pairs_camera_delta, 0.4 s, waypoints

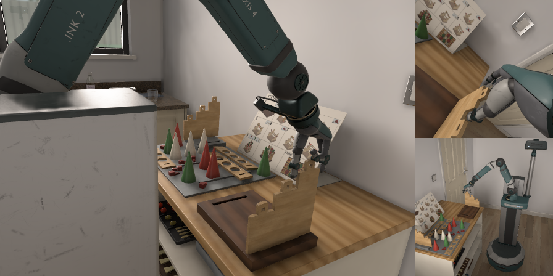R 235 71 682, -4 95 30, 88 -11 46, 52, tips 14 1 125, 15 92 126, 6 44 74. Base. Camera 473, 4 -95 -31

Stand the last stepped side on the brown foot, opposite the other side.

position x=+18 y=-47 z=-8 rotation rx=+0.0 ry=+0.2 rz=+0.0 grip=-1 thumb thumb_x=+0 thumb_y=+0 thumb_z=+0 index index_x=+0 index_y=+1 index_z=+0 middle middle_x=+0 middle_y=+0 middle_z=+0 | base forward=+0 left=+0 turn_left=+0.0
